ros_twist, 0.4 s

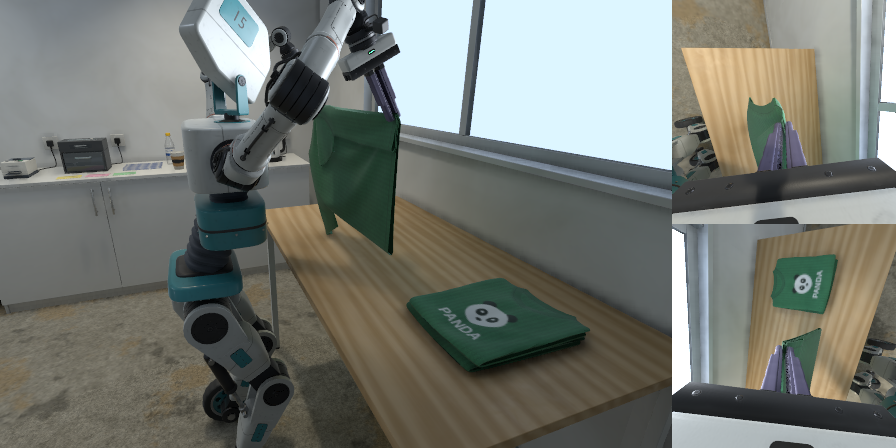R 414 -303 1276, 47 0 -88, -88 0 -47, 8. L 417 325 1277, 46 0 -89, 89 0 46, 7. Base. Camera -48 -1147 1338, 33 88 -34, 94 -35 0

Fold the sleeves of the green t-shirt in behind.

right_twist: {linear: {x: 0.081, y: 0.001, z: -0.034}, angular: {x: 0.00, y: 0.00, z: 0.00}}
right_gripper: {position: 0.008}
left_twist: {linear: {x: 0.080, y: -0.001, z: -0.035}, angular: {x: 0.00, y: 0.00, z: 0.00}}
left_gripper: {position: 0.008}
cmd_vel: {linear: {x: 0.000, y: 0.000}, angular: {z: 0.000}}
